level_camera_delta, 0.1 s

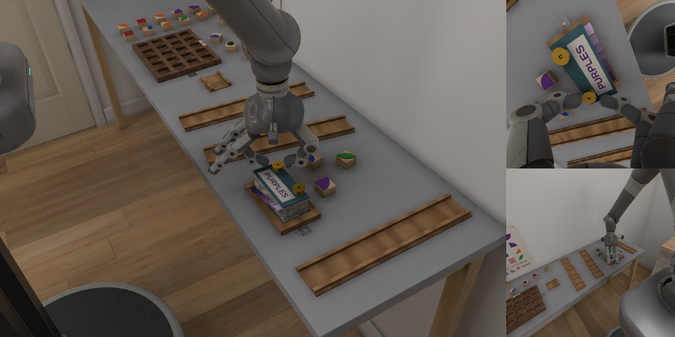R 4 653 760, 0 100 0, -100 0 9, 29, tips 0 -27 158, 30 125 157, 0 25 160, -30 125 156. Camera 723, -4 66 75, 100 7 0

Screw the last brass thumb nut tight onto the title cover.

R500500500500501500496t500503500i500500500m500496500r500500500
